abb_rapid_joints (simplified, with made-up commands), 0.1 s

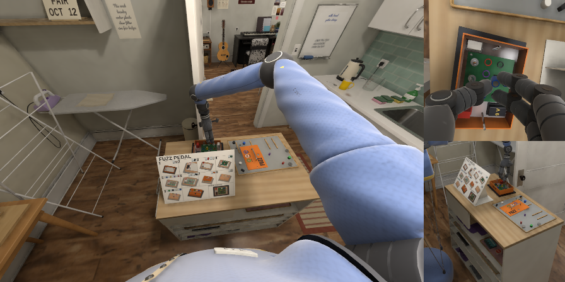R joints 94 11 -122 71 -74 19 -33, 836 -90 126, -20 -14 -97, -98 -1 21, 2, tips 0 -14 176, 15 13 179, -15 8 176. Torso joints 867. Base. Camera 139 -14 862, 68 -9 -73, -13 -99 0
MoveAbsJ [93.8,11.3,-122.3,71.0,-74.0,19.4,-32.6], v10, fine, tool0;
g_MoveTo 1.8;
Set_thumb [0.0,-13.6,176.4];
Set_index [15.2,13.2,179.0];
Set_middle [-15.2,8.1,176.4];
Set_torso [866.7];
Set_base [0.0,0.0,0.0];

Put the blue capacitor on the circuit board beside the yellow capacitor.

MoveAbsJ [93.1,6.3,-122.1,66.1,-75.3,21.3,-34.7], v300, fine, tool0;
g_MoveTo 0.0;
Set_thumb [0.0,-8.7,174.0];
Set_index [15.2,6.1,176.5];
Set_middle [-15.2,8.2,176.4];
